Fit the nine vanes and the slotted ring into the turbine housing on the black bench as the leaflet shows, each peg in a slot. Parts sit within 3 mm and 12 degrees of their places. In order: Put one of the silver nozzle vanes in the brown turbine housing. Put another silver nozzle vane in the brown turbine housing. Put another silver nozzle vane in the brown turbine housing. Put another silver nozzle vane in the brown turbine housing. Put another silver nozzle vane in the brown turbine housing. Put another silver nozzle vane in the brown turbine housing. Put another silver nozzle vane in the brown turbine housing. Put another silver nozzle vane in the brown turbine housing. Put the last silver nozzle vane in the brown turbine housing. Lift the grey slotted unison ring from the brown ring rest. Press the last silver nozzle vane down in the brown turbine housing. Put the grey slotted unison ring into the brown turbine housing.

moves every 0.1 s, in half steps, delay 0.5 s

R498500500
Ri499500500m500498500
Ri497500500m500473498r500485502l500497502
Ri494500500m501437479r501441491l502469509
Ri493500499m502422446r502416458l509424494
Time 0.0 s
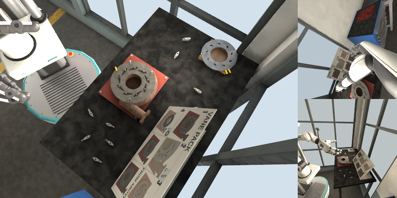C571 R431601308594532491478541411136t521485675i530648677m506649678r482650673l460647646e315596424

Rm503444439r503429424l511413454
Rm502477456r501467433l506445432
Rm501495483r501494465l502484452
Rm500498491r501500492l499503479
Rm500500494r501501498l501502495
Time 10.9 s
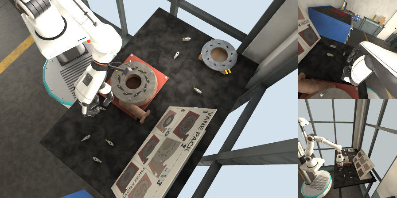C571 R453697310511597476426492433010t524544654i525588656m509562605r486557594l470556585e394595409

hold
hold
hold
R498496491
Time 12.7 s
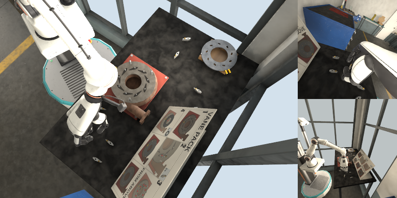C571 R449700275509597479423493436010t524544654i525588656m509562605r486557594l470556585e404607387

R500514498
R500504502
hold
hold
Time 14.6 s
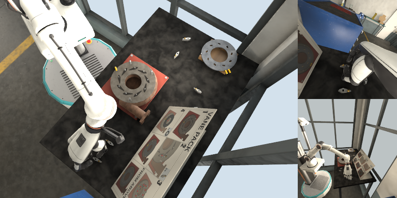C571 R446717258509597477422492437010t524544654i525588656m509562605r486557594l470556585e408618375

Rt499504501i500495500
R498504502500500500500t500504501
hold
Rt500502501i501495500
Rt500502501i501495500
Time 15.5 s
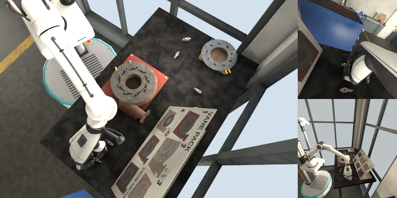C571 R446719258510597477422493437002t525549654i526582657m509562605r486557594l470556585e408618374

Rt500504498i501494497m500500495r500500496l501500496
Rr500500496
Rt500505499m500500495r500500496l501501496
Rm500500496r500500496
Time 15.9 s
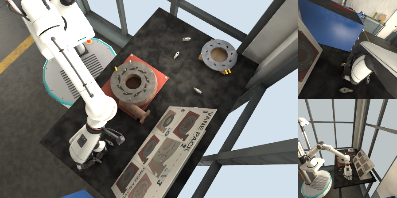C571 R446719258510597477422493437000t525550654i526581657m509562605r486557594l470556585e408618374

Ri501495498m500500496r500501496l501501497
Rm500500496r500501496l500501497
R498498502m500500496r500501496l500501497
R498486502m500500496r499501496l500501497
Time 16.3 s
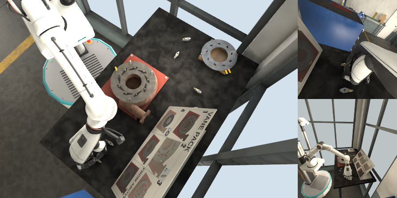C571 R446719258510597477422493437000t525550654i526579656m509562600r486557589l470556580e408618374

R499464504500498500500i500496498m500500496r499501496l500501497
R502440509t500503499i500497499m500501497r499502498
R509430528500494500500t500502499i500498499m500501500r500502500l501500500
R522428553500488500500m500501502r500501502l501499502
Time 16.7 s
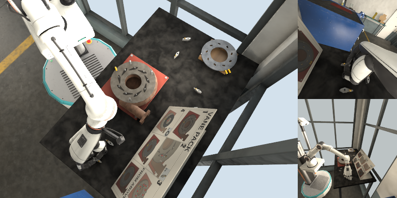C571 R446719258510597477422493437000t525550654i527579656m509562594r486558584l470558576e408618374

R532436576500486502500t500503499m500500503
R537452589502484502500i500496498
R541468594502482500500t500504499i501496498m500500499r500500499l500501500
R542476596502480500500m500501498r500501498l500501498
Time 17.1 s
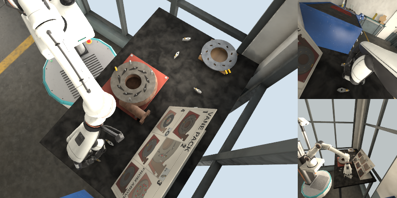C571 R448706262511597477425493434000t525550654i526579657m509563591r486560581l469559574e406613379

R543482600502480500500t501505498i501495497m500501497r500501497
R543488600502480500500t501506498i501494497
R541492600504480501500l500501499
R541494600504480501500m500500499r499501499
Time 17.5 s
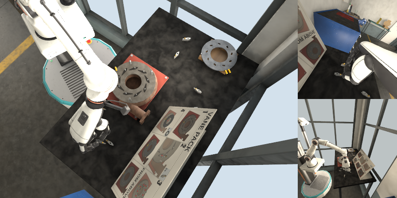C571 R457696281513597478434492425000t525550654i526579657m509563592r486560583l469558575e402603393

R542498598502480498500
R539502593502480498500
R533506580502482500500
R524512562502486500500
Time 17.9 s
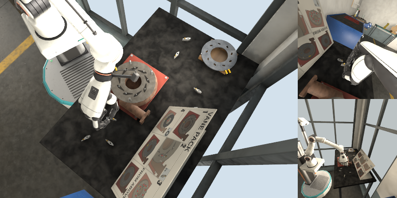C571 R466694303515597480446491416000t525551654i526579657m509564590r486560580l469559573e397597406

R517516540502492498500
R506514520502496498500
R501508506t500505498i501495498
Rt500503499i500497499l501499500
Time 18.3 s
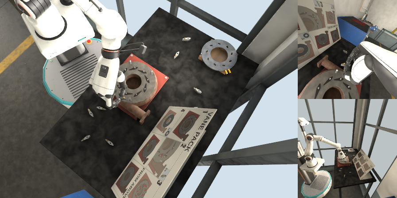C571 R474695322517597482458490410000t525551654i526579657m509564589r485561580l469560573e393594414

Rt500502499m500500502r500499501l501499502
Rm500499504r500499503l501498503
Rm500499504r500499503
Rm500499503r500499502l501499502
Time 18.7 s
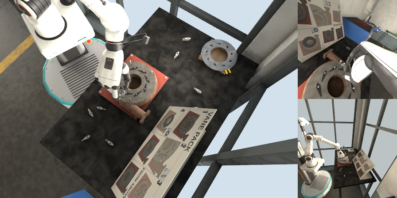C571 R476698326518597482460491409000t525551654i526579657m509564589r485561580l469560573e393593415

hold
hold
hold
hold
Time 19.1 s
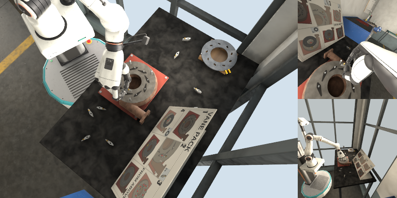C571 R476698326518597483460491409000t525550654i526580657m509563593r485560583l469558575e393593415

hold
R498506500500498498500
R498514500501498496500
R498520500501498496500
R500522502
R500520502500498498500
R498514502
R496510499m500500501r500500501
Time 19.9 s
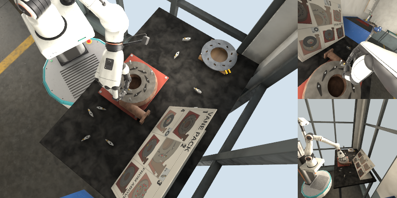C571 R476699326519597484461492408000t525550654i526580657m509562594r486559584l469558576e393593415

R498510500
R498510500
R498510502
R498506502
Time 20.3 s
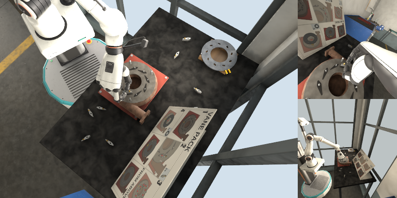C571 R477704326521597484462493408000t525550654i526580657m509562594r486559584l469558576e394594414

R498502500
hold
hold
hold
